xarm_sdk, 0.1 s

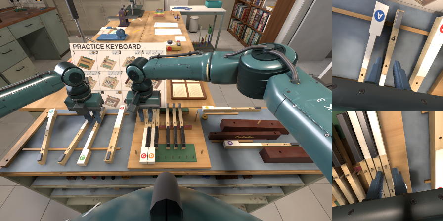R 485 78 73, 0 0 -100, 0 100 0, 21. L 488 289 59, 0 0 -100, 1 -100 0, 24. Base. Head 0 45. Camera 111 0 487, 71 0 -70, 0 -100 0
right.set_servo_cartesian([485.4, 77.9, 73.0, 180.0, -0.1, -179.7])
right.set_gripper_position(164)
left.set_servo_cartesian([488.1, 288.7, 59.2, -179.8, -0.1, 0.6])
left.set_gripper_position(188)
base.move(0.0, 0.0, 0.0)
head.move(0.1, 44.7)

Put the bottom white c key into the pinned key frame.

right.set_servo_cartesian([486.0, 76.8, 74.5, 179.9, -0.2, -179.7])
right.set_gripper_position(203)
left.set_servo_cartesian([488.1, 288.5, 59.4, -179.8, -0.1, 0.6])
base.move(-0.1, -0.1, 0.0)
